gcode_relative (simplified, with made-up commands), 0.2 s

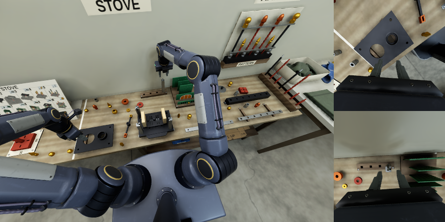R 687 -119 211, 24 0 -97, 3 -100 0, 41. L 342 410 149, 0 -1 -100, -71 -71 1, 38. Base. Camera 41 -12 756, 52 -11 -85, -20 -98 0

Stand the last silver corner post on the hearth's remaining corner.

T1 G91 G1 X7.9 Y7.9 Z-10.6 A0.0 B-0.2 C-0.7 S40.9
T2 G91 G1 X-0.7 Y0.9 Z-6.5
